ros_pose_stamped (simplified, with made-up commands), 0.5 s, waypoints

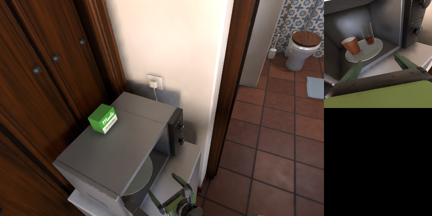R 507 539 85, 87 26 -41, 28 -96 -1, 110. Camera 166 594 853, 70 -18 -69, -33 -94 -8
pose: {position: {x: 0.5072, y: 0.5387, z: 0.0848}, orientation: {x: -0.832, y: -0.117, z: -0.537, w: 0.079}}
gripper: {position: 0.1095}

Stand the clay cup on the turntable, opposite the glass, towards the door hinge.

pose: {position: {x: 0.5003, y: 0.5263, z: 0.0842}, orientation: {x: -0.834, y: -0.092, z: -0.540, w: 0.061}}
